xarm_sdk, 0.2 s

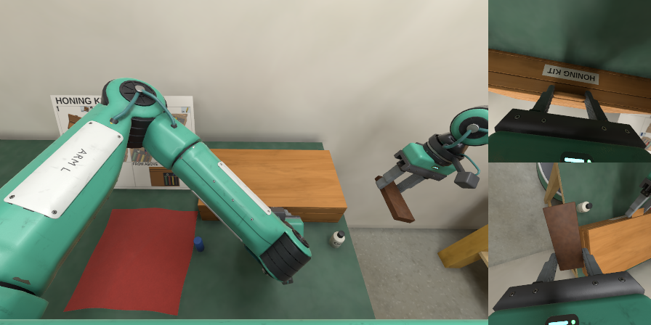R 471 -374 962, 0 35 -94, 1 94 35, 49. L 435 -79 882, 74 -2 -67, 2 100 -1, 60. Base. Head 0 48. Camera 133 -4 1436, 66 0 -75, 0 -100 0
right.set_servo_cartesian([470.8, -374.2, 962.4, 159.7, -0.4, 179.5])
right.set_gripper_position(379)
left.set_servo_cartesian([435.0, -78.7, 881.5, -179.5, 47.9, 179.3])
left.set_gripper_position(463)
base.move(0.0, 0.0, 0.0)
head.move(0.0, 48.5)

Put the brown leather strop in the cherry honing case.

right.set_servo_cartesian([470.9, -374.3, 963.2, 159.7, -0.4, 179.4])
right.set_gripper_position(313)
left.set_servo_cartesian([439.6, -78.8, 904.0, -180.6, 44.9, 179.0])
left.set_gripper_position(423)
base.move(0.1, 0.1, 0.0)
